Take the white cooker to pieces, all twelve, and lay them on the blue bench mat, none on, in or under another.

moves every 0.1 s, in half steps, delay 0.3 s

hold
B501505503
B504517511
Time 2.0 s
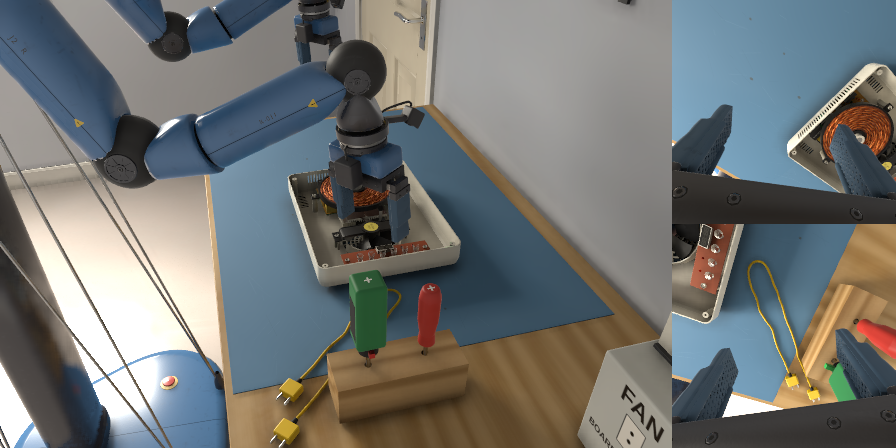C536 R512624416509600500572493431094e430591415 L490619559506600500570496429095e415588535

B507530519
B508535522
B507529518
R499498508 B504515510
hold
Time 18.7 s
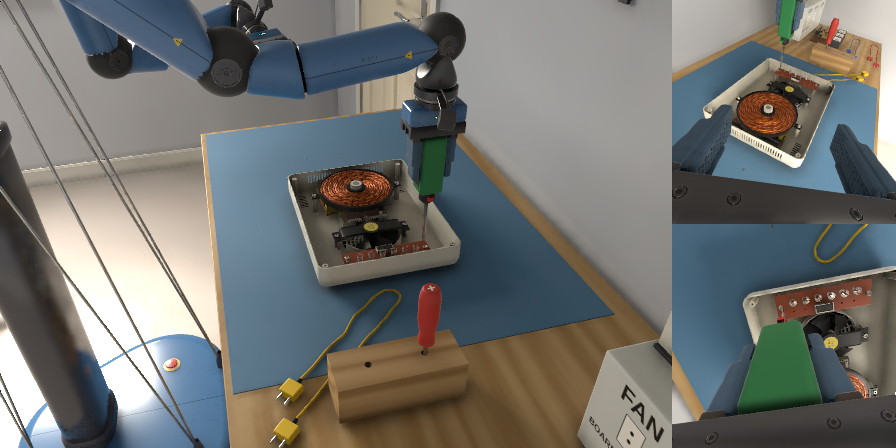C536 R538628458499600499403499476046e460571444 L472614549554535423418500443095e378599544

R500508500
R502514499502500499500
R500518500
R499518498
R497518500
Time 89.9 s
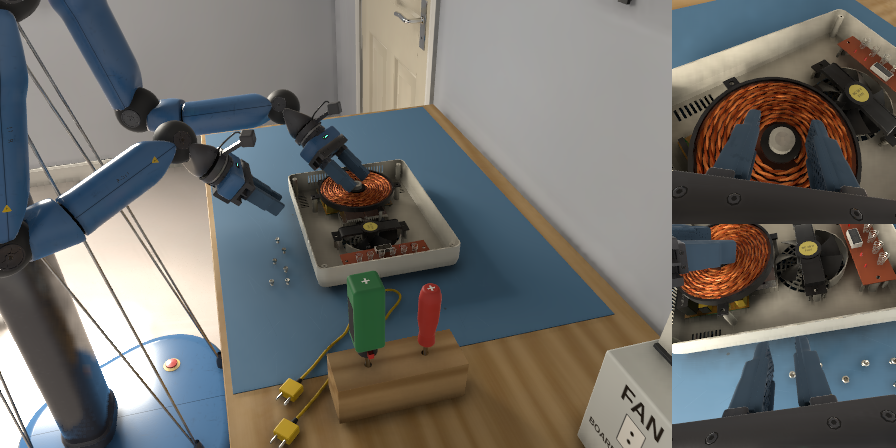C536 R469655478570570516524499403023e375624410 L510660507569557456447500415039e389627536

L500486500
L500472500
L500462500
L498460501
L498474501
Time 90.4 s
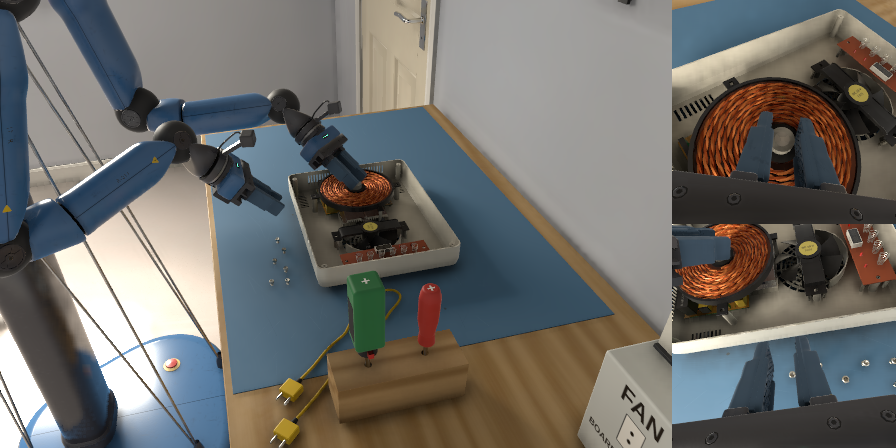C536 R469655478570570516524499403023e375624410 L510659507569558456447499415024e389627536

L500490500
hold
hold
R516498492500514500523 L504498527500498500500
R531498485500528497500 L507496556500496500500
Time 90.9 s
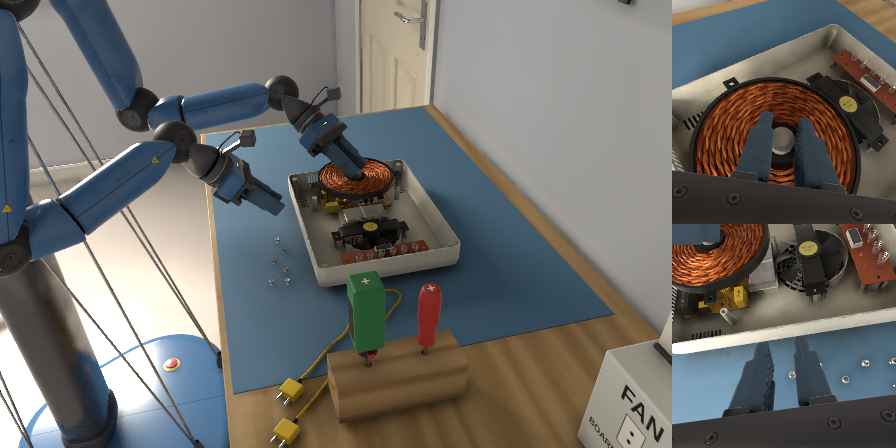C536 R469655478570570516524499403023e375624410 L510652507569558456447499415024e390626536

R541498484499534496500 L512496584500494500500
R541498484497536497500 L515500599500494500500
R542496481497536497500 L515498607499492498500
R540496480497536497500 L515496607500492497500
R539498481497538497500 L514496605502492499500
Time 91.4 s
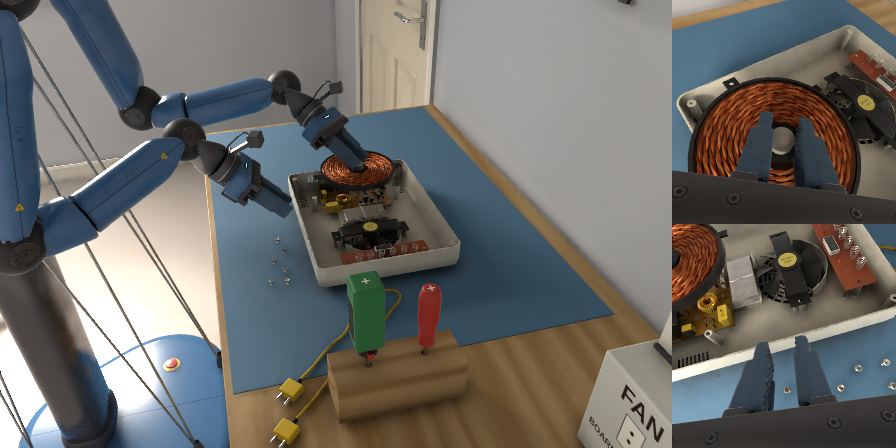C536 R475655475573568504507499400026e379626414 L511652518570558458449499414024e391626538

R539498481496538495500 L516498604500492500500
R538496479496536495500 L517502605500492500500
R538496479497536497500 L516508604500492500500
R537498482497536497500 L511528589502494499500
R537498482497536497500 L509548568502494499500
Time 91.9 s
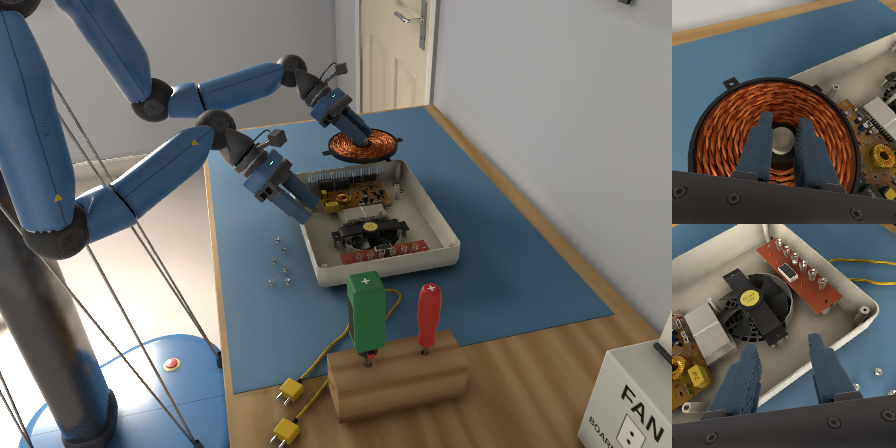C536 R487654470572566477472497404046e390629427 L515652547573557463455499411024e396624545

R536496481497536497500 L504560536
R536496481499536496500 L500560510
R536496481499536496500 L497550500
R534498482497536497500 L497534497500500500521
R533498483497536497500 L499514498
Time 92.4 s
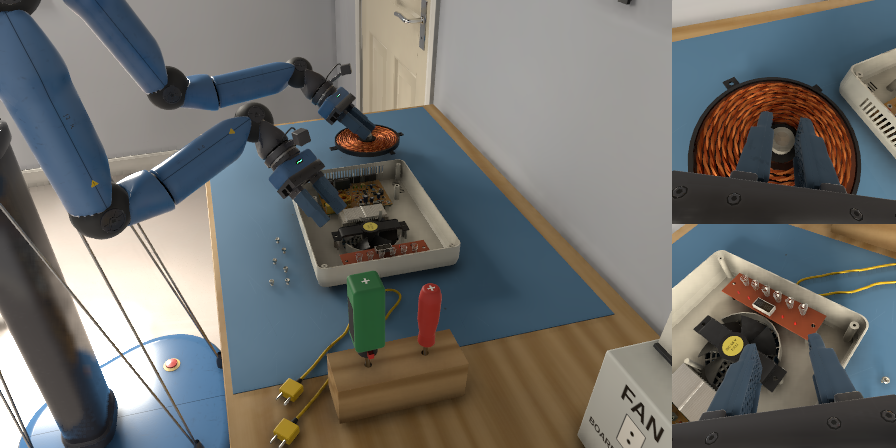C536 R497654465561563452441496419046e403628439 L518662568575557467459500409024e403621553

R534496485497536497500 L499502498
R534496485497536497500
R534498485499536496500
R536498484499536496500
R537500485499534498500
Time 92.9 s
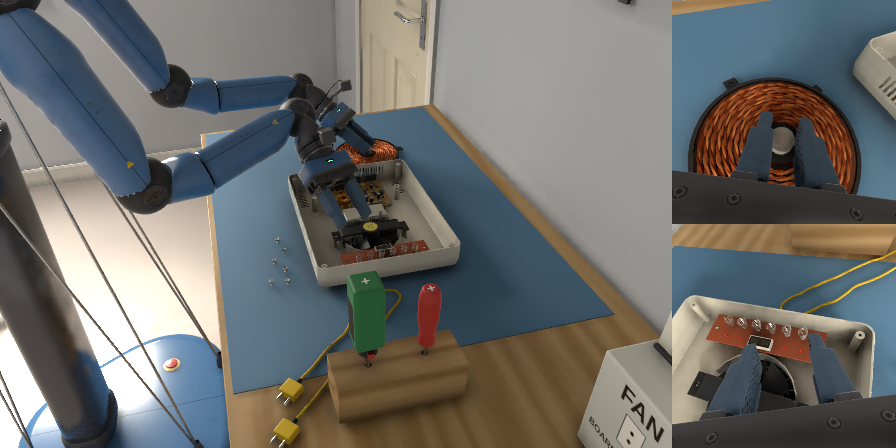C536 R507653461543560433417497444046e419623451 L518671568575557467459500409024e404620553

R539506484499526498500
R537510485500518497500
R522508492
hold
hold
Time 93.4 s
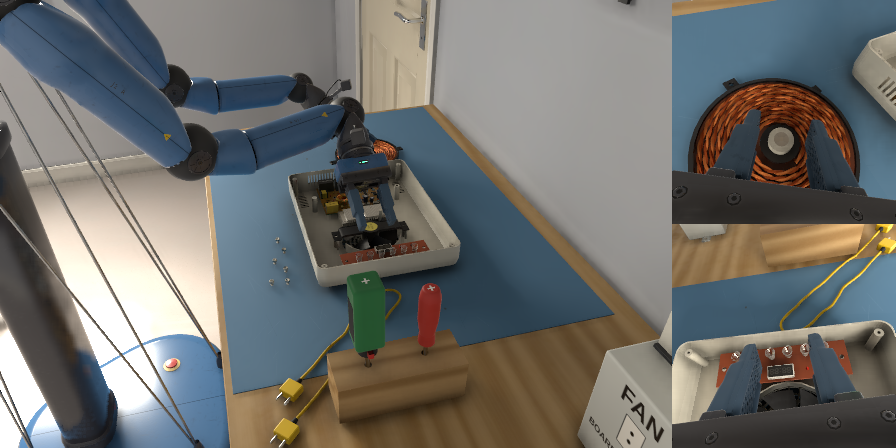C536 R518653456522557421404499473046e438613459 L518670568575557467460500409045e404620553

hold
hold
hold
R498514501 L500480500
R497528503498500501500 L500456500
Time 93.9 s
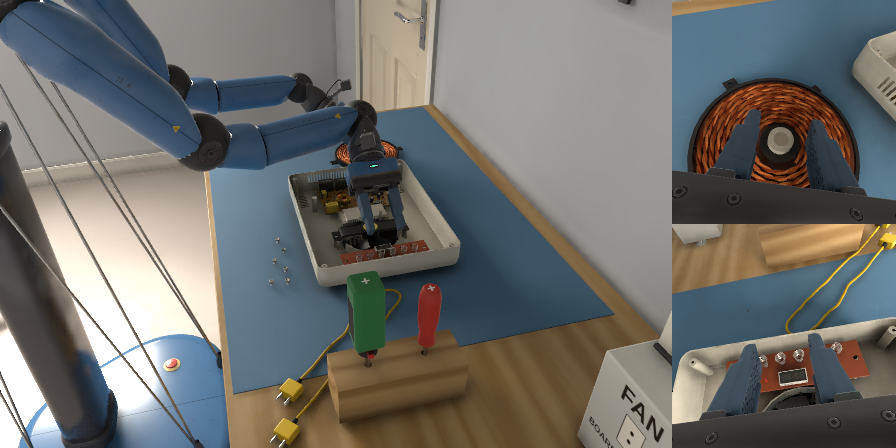C536 R520654455519558421403500477046e441610460 L518670568575557467459500409045e404620553

R497534503 L500440500
R498534501 L500434500
R497528500 L499442498
R500520500 L499458498
R500510500 L502478499
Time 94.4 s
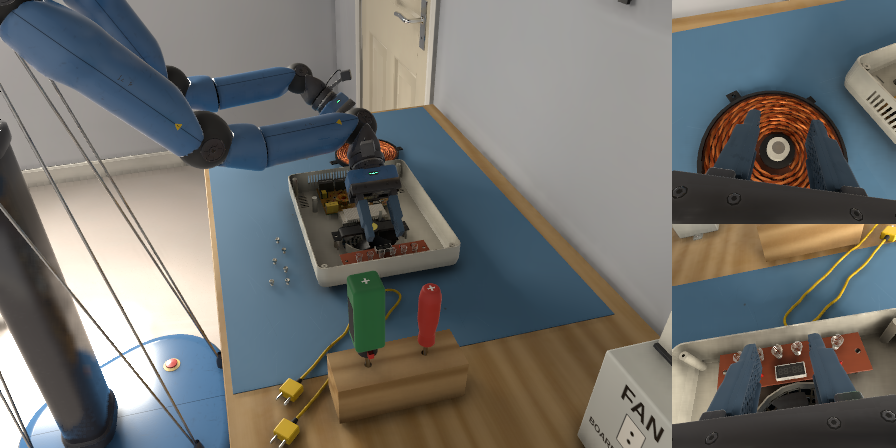C536 R520660456519557420403500477046e442609461 L518662568575557467460500409045e402621552

hold
hold
R500500500500500500460
R500500500500500500460
R500498500500500500460
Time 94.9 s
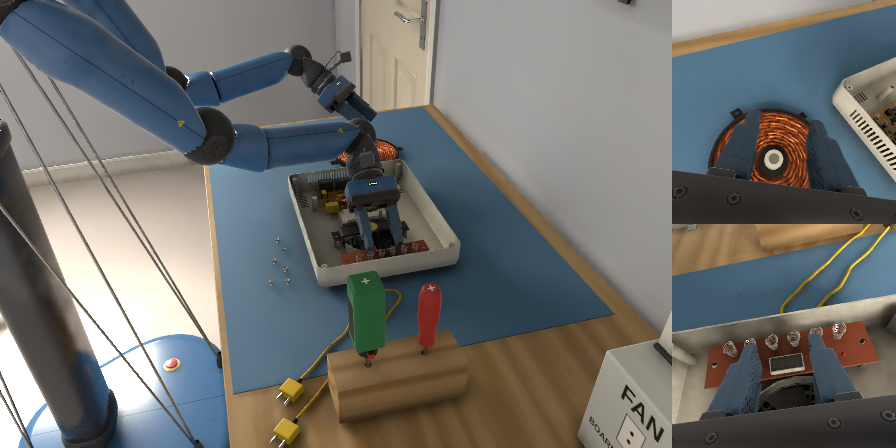C536 R520664456519557420403500477046e443608462 L518653568575557467460500409045e402621552

R500498500500500500461
hold
hold
R498496501
R498480501
R499464498
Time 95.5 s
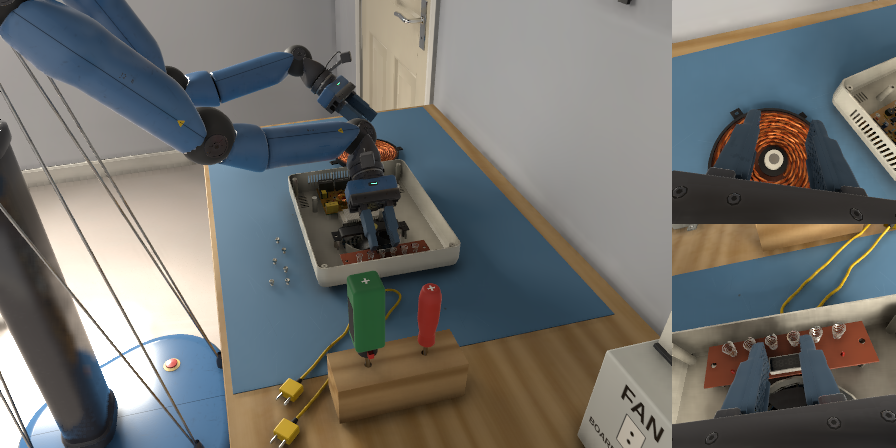C536 R520664456519557420403499477031e444608462 L518653568575557467459500409045e402621552

R499456498
R499456498
R500472500
hold
hold
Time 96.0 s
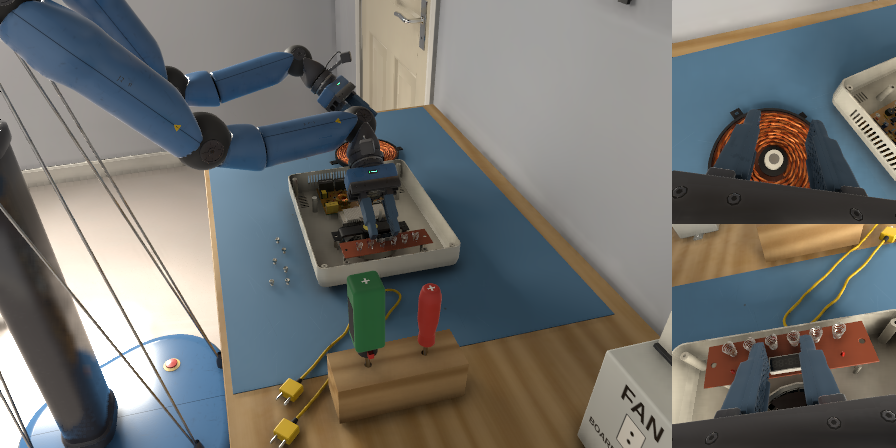C536 R520657456519557420403500476031e442610461 L518653568575557467459500409045e402621552

hold
R483498514500486500500
R463498528500472500500
R451498535500466500500
R449498539500466500500
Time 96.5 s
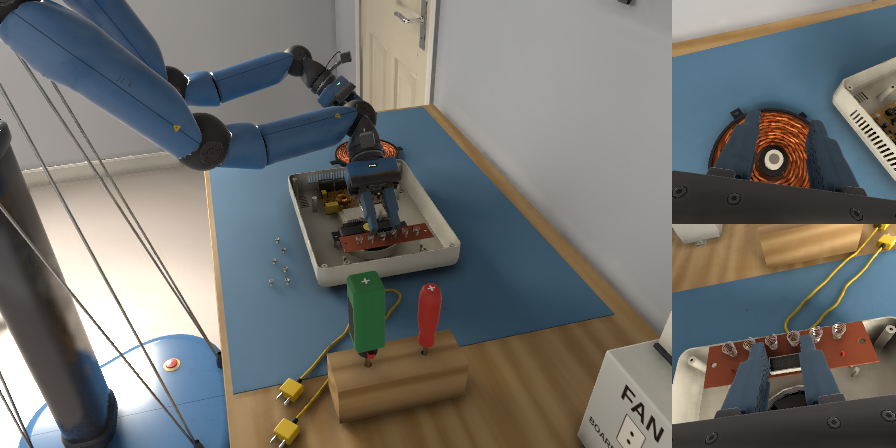C536 R520654456520557420403499475031e441610461 L518653568575557467459500409045e402621552

R449498539500464500500
R452500539500464500500 L499500496501502502500
R452500539500464500500 L494500474503512503500
R452500539500464500500 L488498451504526502500
R449500539500464500500 L485498437505532503500
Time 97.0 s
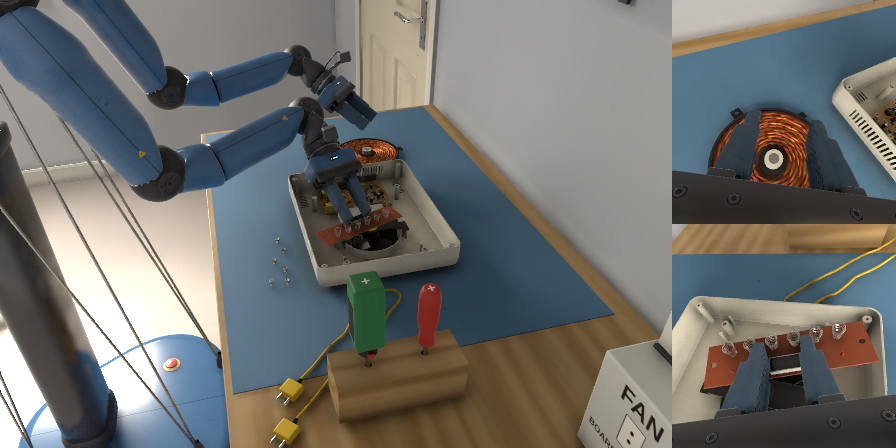C536 R506654467545558432417500445031e422621455 L518653568575557467459500409045e402621552

R449500542500464500500 L482500432505534503500
R449500542500464500500 L481500430505536503500
R451500541500464500500 L482500432504538505500
R450500543502462499500 L482500434504536505500
R450500543502462499500 L482500434505536503500
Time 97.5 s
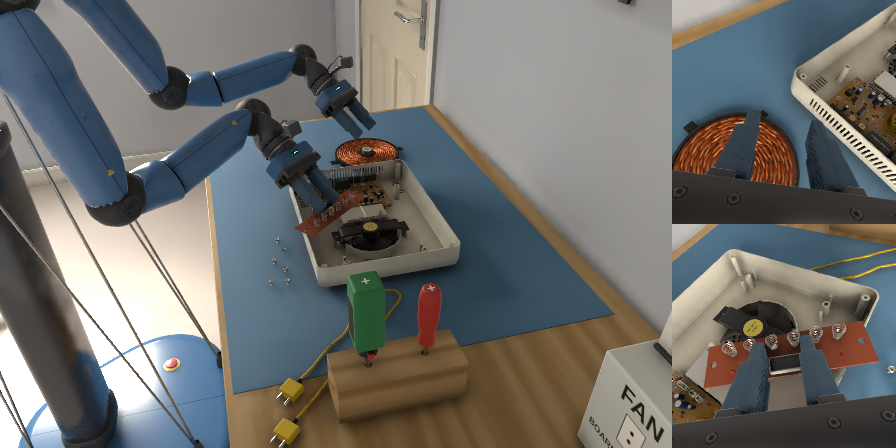C536 R494654477564558449438500422031e406627445 L515653555565560453440502420045e404621551

R448500543500464500500 L479500434507536505500
R448500543500464500500 L481498433507536505500
R448500543500464500500 L481498433505536503500
R448502543500464500500 L481500436504536505500
R446506544500464500500 L479500437504536505500
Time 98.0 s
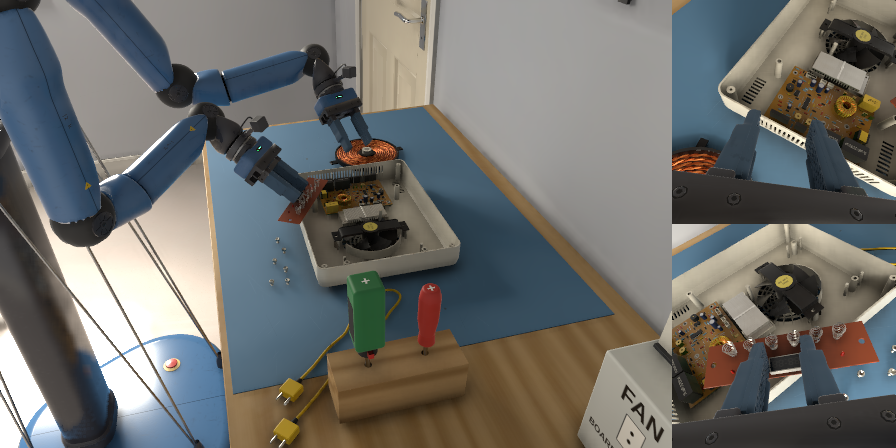C536 R478654490579557477472500404031e396629434 L510653534540566437415503448045e409619549

R446512544500464500500 L479500437505536503500
R451530538500466500500 L479504434505534503500
R459548532501472502500 L479510434504532505500
R477560519501484502500 L484518446503522503500
R492564506500494500500 L489524462501512502500
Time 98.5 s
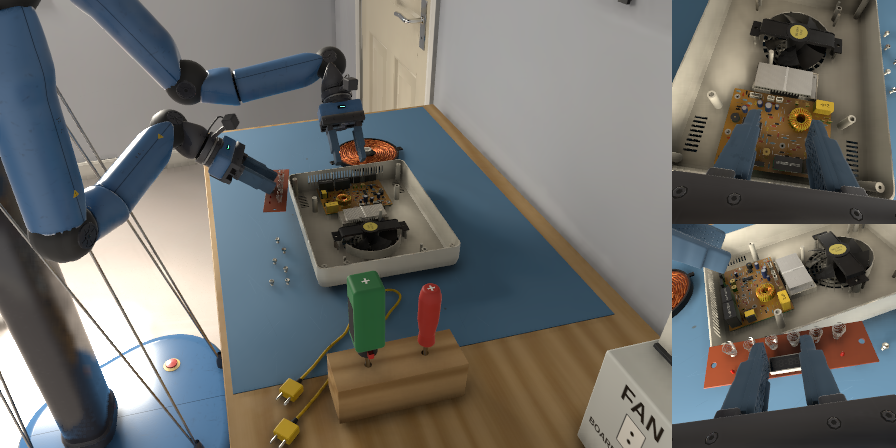C536 R463656502582557504506500400031e392628424 L505653516515570431402501480045e416615545

R498552501 L495518481
R498536501500500500520
R500518500
hold
hold
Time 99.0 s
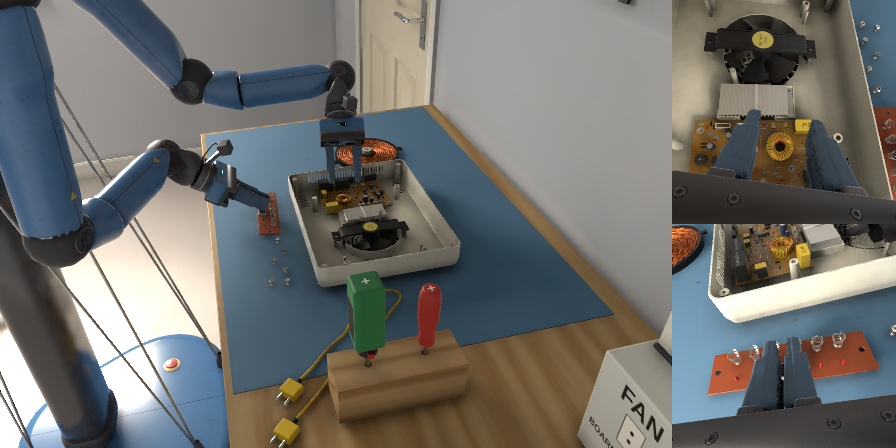C536 R459671505581557513516500401001e392628420 L502658505504572430400499494045e420613540

hold
hold
hold
hold
hold
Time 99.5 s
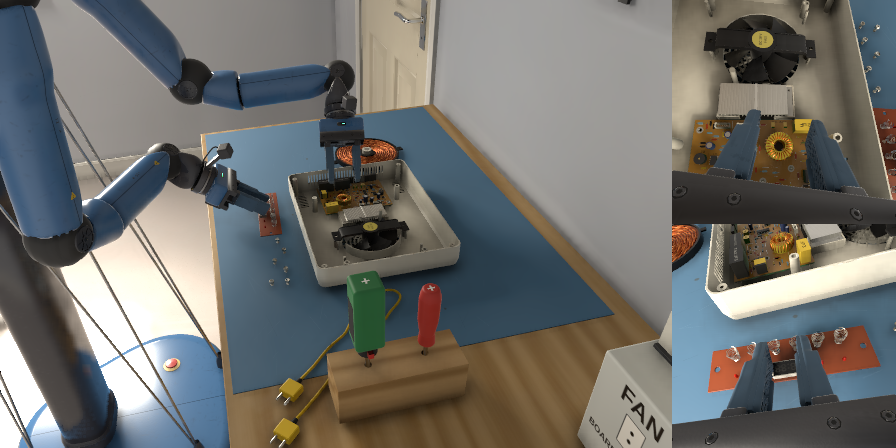C536 R459672505581557513516500401032e392628420 L502658505504572430400500494045e420613540

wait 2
R500478500 L497516500502502499500
R500456500 L496532498
R500440500 L496540498500502500500
R500436500 L497538500500502500500
R500444500 L500532500
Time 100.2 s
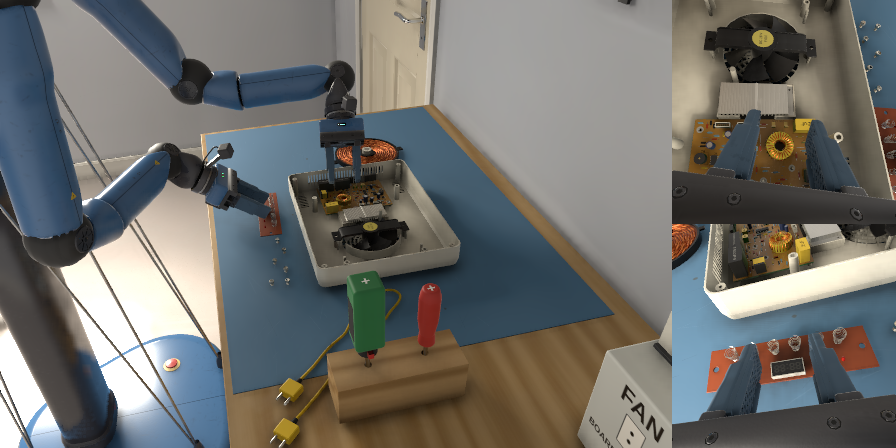C536 R459671505581557513516500401046e392628420 L501659505504572431400500495045e420613540

R500458500 L500524500
R500476500 L500512500
hold
hold
L497500500500500500460
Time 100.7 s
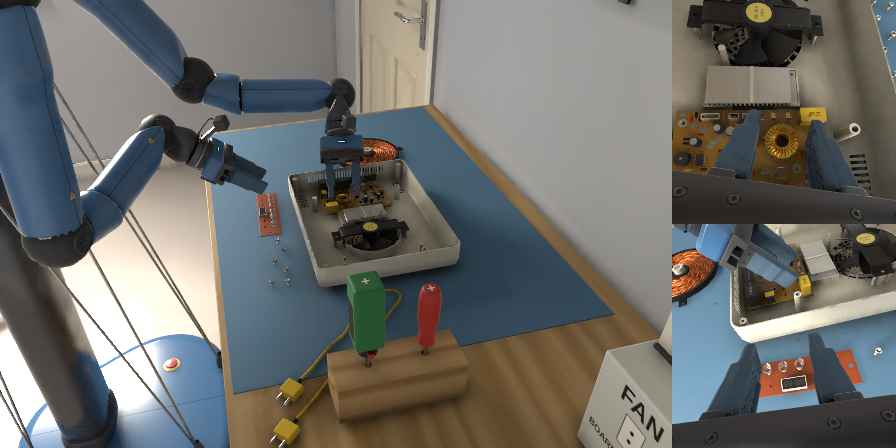C536 R459656505581557513516500401046e392628420 L501669505503572431400500496045e421613540

L500500500500500500460
L500500500500500500460
L500498500500500500462
L500496500
L500482500
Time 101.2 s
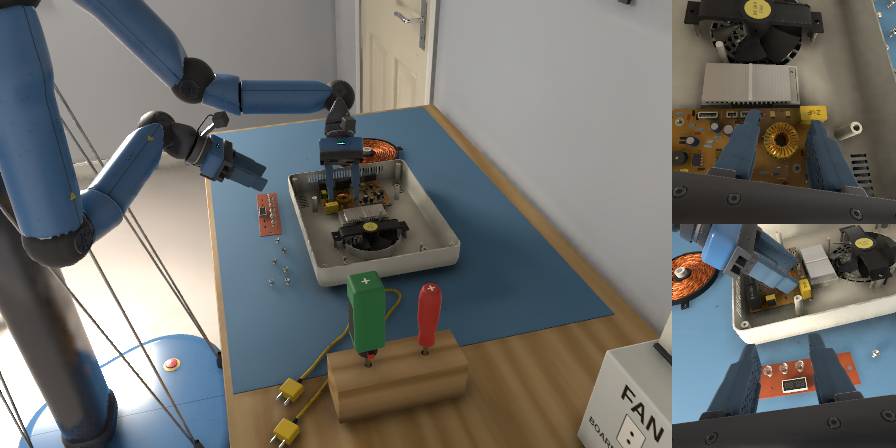C536 R459655505581557513516500401046e392628420 L501669505503572431400500496038e421613540

L500464500
L500448500
L499440498
L500444500
L500456500
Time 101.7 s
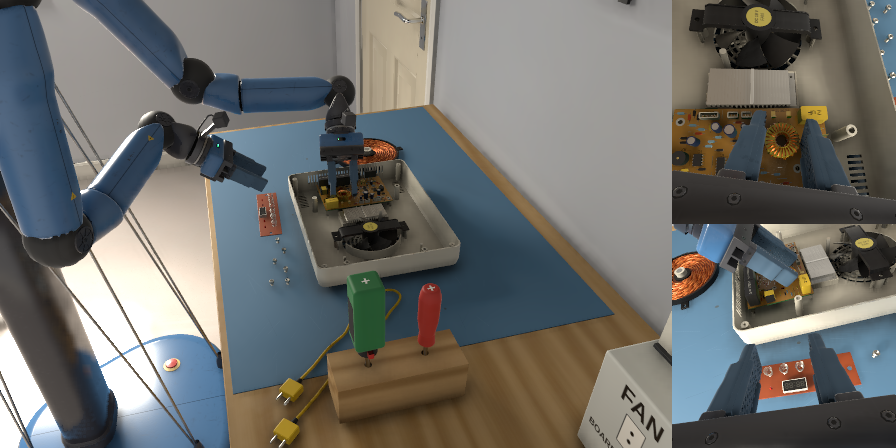C536 R459655505581557513516500401046e392628420 L501666505503572431400500496035e420613540

L500474500
hold
hold
L500498500
hold
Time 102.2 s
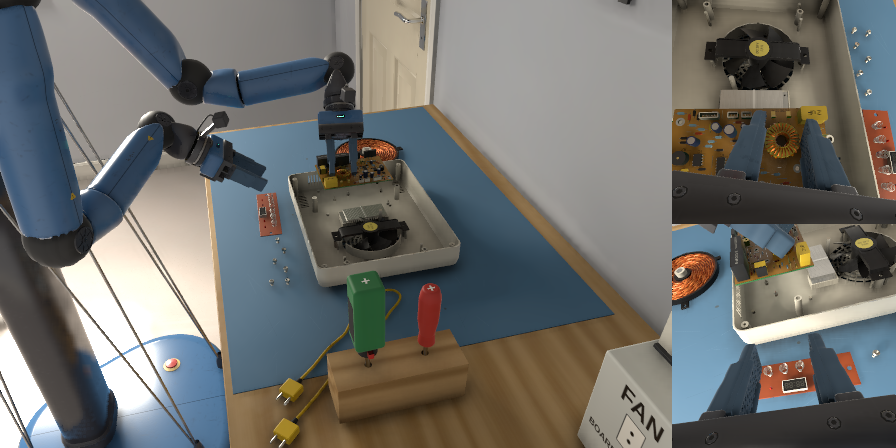C536 R459655505581557513516500401046e392628420 L501653505503572431400500496035e420613540

hold
L481498518500494500500
L461498537500486500500
L442500555500480500500
L431498567500478500500
L426498571500476500500
L425500569500474500500
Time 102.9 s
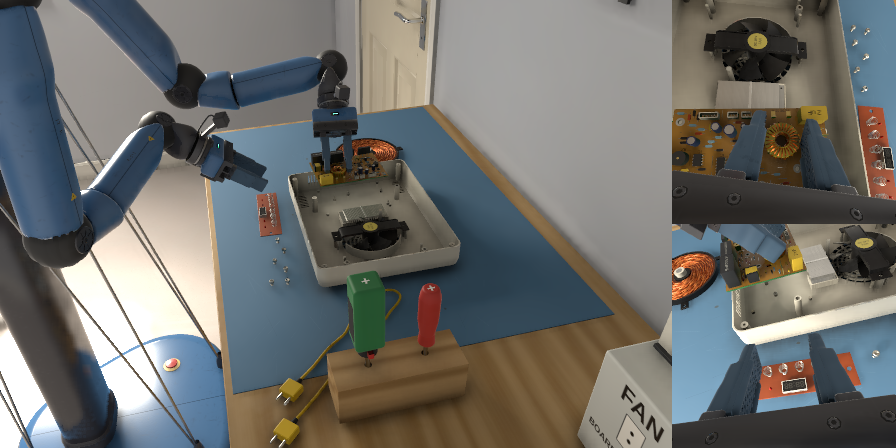C536 R459655505581557513516500401046e392628420 L497653509506572431400500491035e414617541

L425500569500474500500
L426502571500476500500
L428506573498476501500
L429514568498476501500
L441536557500480500500
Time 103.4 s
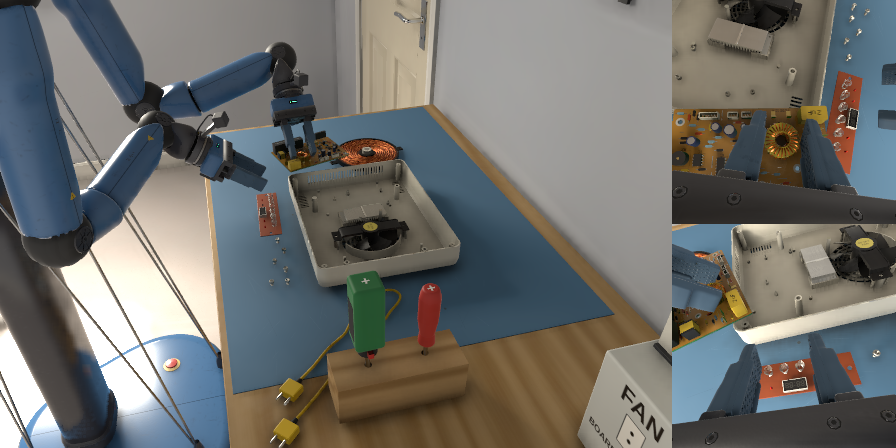C536 R459655505581557513516500401046e392628420 L477653528523572435406501467035e389626543

L457556543501486502500
L479566522
L495566507
L500552500502500499500
L500534500502498499510
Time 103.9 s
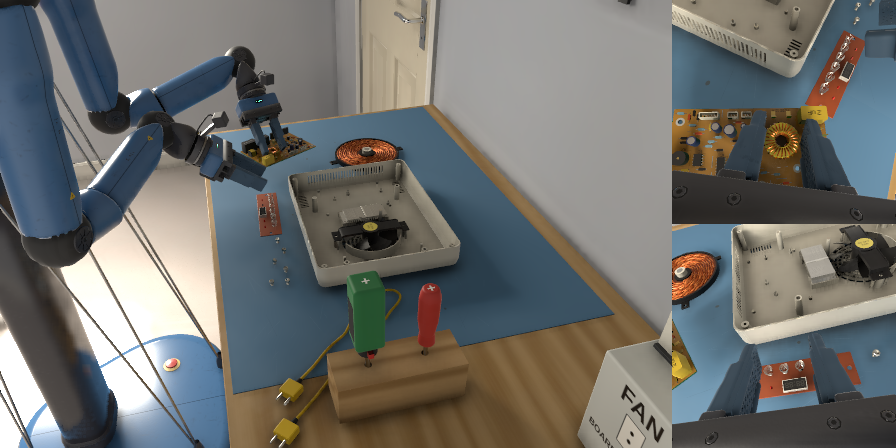C536 R459655505581557513516500401046e392628420 L460660544535572440414500449035e372629538

L498516501
hold
hold
hold
hold
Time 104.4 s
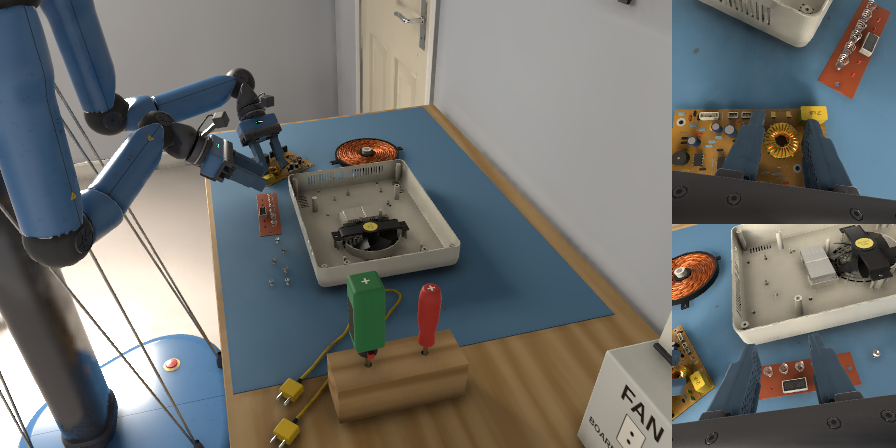C536 R459655505581557513516500401046e392628420 L460672545536572440414501448044e371629537

R522498489500500500508 L499478498
R547498475 L499456498
R566498464501498502500 L500440500
R578496456 L502434499
R586496453 L502444499
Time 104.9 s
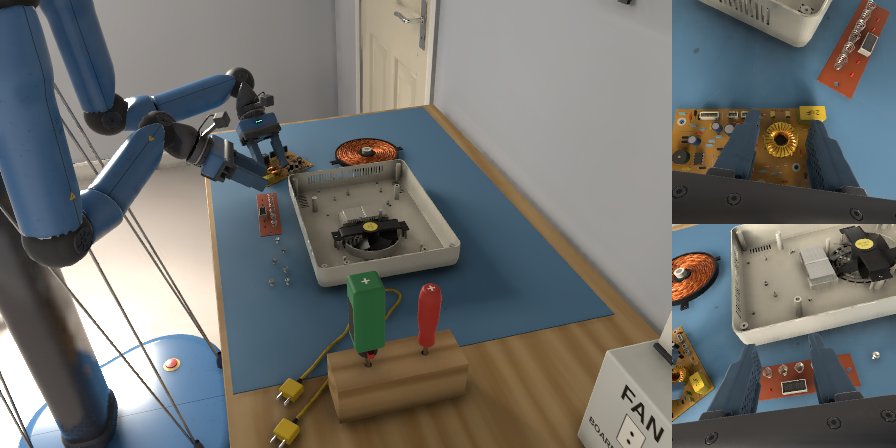C536 R461655504581557513516500401046e391628420 L459671545536572441414500448045e370629537

R587496452 L500458500
R587496452499498498500 L500476500
R586496453
R588496453 L500500500
R588496453502500499500
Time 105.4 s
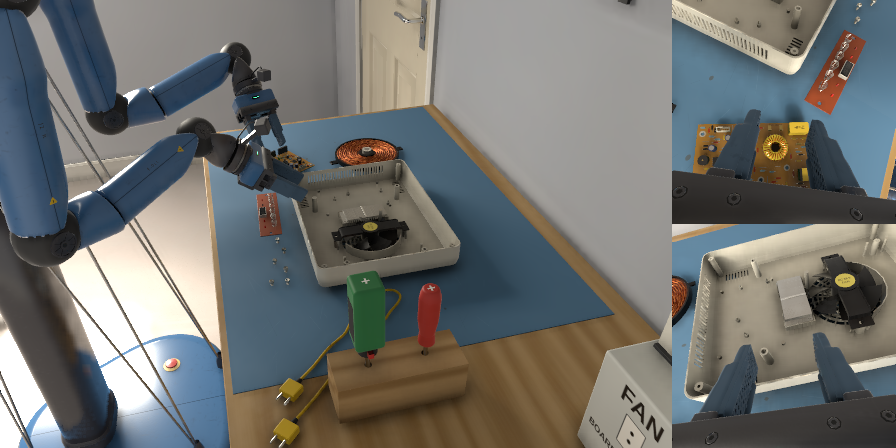C536 R482654493580558514517501401054e387628421 L459656545536572441415501448045e372629538

R586498453
R578500456500498500500
R563508466
R542512476
R521508488
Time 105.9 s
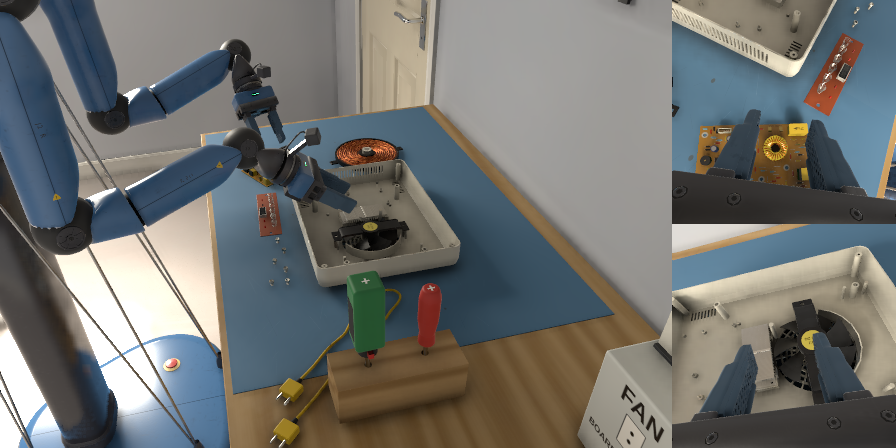C536 R506654480580558515518501402054e391629430 L459655545536572441414501448045e372629538

hold
hold
R498500501
hold
hold
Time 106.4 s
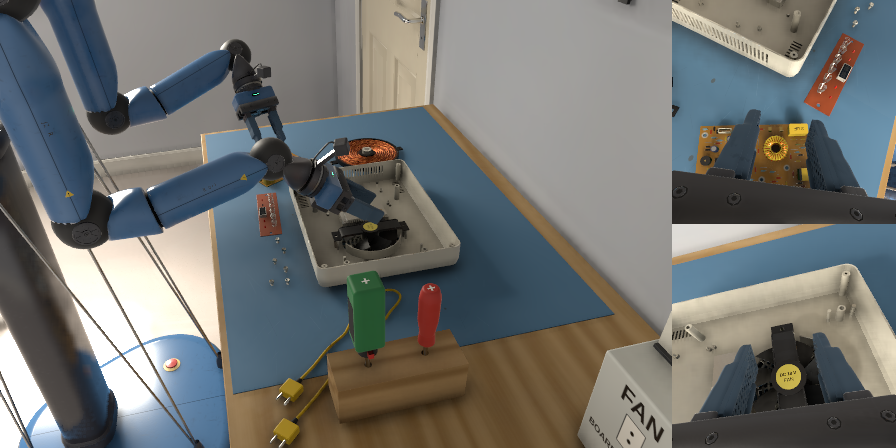C536 R517656475580558516519501402054e397629433 L459655545536572441414500448045e372629538

R497522503499500498500
R495544504
R497546503
R500536500
R499520498
hold
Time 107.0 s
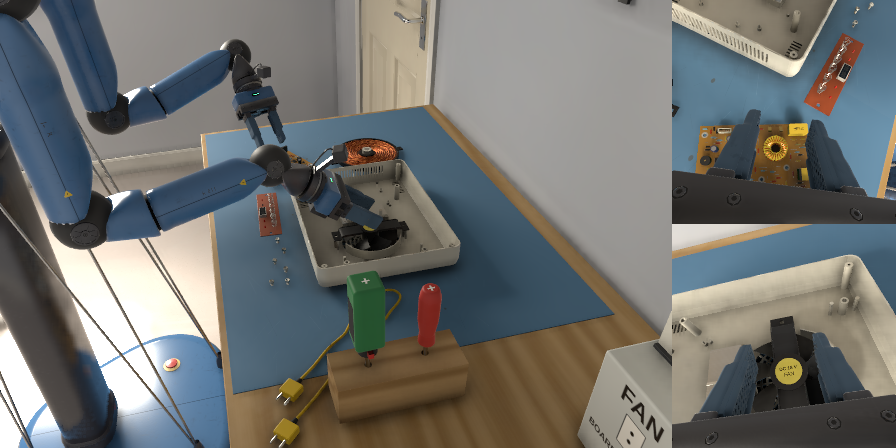C536 R516661475581557515519500402054e396629432 L459655545536572441414500448045e372629538

hold
R500498500500500500460
R500498500500500500460
R500500500500500500460
R500500500
R500500500500500500460
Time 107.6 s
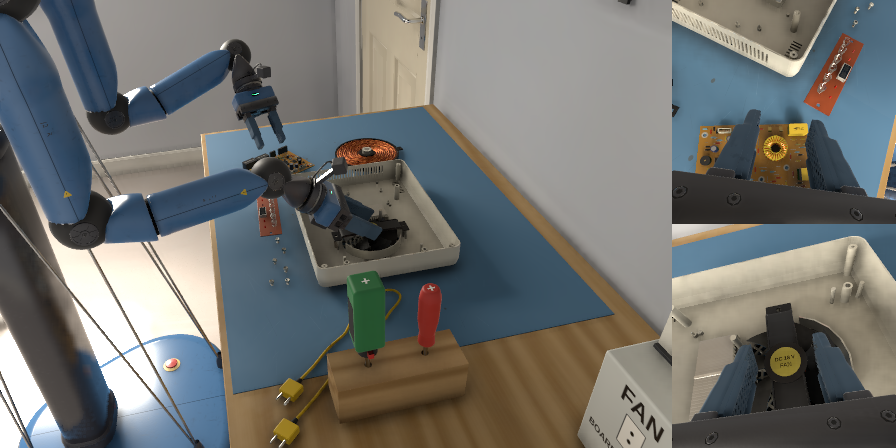C536 R516665475581557515519500402054e396629432 L459655545536572441414501448045e372629538

R500498500500500500460
R500496500
R500482500
R500466500
R500452500
